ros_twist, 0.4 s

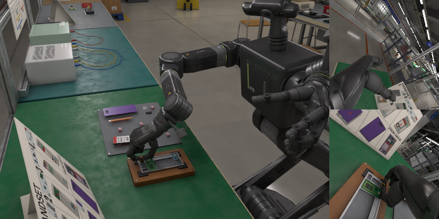R 588 96 23, 13 -10 -99, 99 0 13, 1, tips 18 34 106, 19 57 108, 6 44 67, -10 41 60, -22 40 54. L 417 495 381, 99 -6 -15, -4 -99 11, 96, tips 15 12 123, 21 -106 124, 4 -106 125, -13 -107 122, -28 -104 102. Base. Camera 752 903 665, -26 -84 -48, -96 30 0

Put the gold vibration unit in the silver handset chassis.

right_twist: {linear: {x: -0.006, y: 0.003, z: -0.006}, angular: {x: 0.01, y: 0.01, z: 0.00}}
right_gripper: {position: 0.000}
right_thumb: {thumb_x: 0.000, thumb_y: 0.000, thumb_z: 0.000}
right_index: {index_x: 0.000, index_y: 0.000, index_z: 0.000}
right_middle: {middle_x: 0.000, middle_y: 0.000, middle_z: 0.000}
right_ring: {ring_x: 0.000, ring_y: 0.000, ring_z: 0.000}
right_little: {little_x: 0.000, little_y: 0.000, little_z: 0.000}
left_twist: {linear: {x: 0.000, y: 0.000, z: 0.000}, angular: {x: 0.00, y: 0.00, z: 0.00}}
left_gripper: {position: 0.096}
left_thumb: {thumb_x: 0.000, thumb_y: 0.000, thumb_z: 0.000}
left_index: {index_x: 0.000, index_y: 0.000, index_z: 0.000}
left_middle: {middle_x: 0.000, middle_y: 0.000, middle_z: 0.000}
left_ring: {ring_x: 0.000, ring_y: 0.000, ring_z: 0.000}
left_little: {little_x: 0.000, little_y: 0.000, little_z: 0.000}
cmd_vel: {linear: {x: 0.000, y: 0.000}, angular: {z: 0.000}}
